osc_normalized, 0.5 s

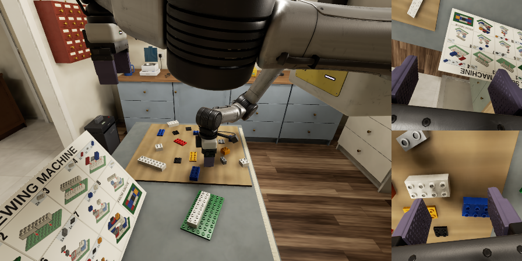R 372 -89 74, 0 0 -100, -4 100 0, 76. L 614 49 443, 0 0 -100, 0 100 0, 94. Base. Camera 437 516 549, -3 -86 -50, -100 3 0

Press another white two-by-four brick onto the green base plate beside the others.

[-0.059, -0.241, -0.081, 0.004, -0.001, -0.174, -0.61, 0.000, 0.000, 0.000, 0.000, 0.000, 0.000, -1.00, 0.000, 0.000, 0.000]
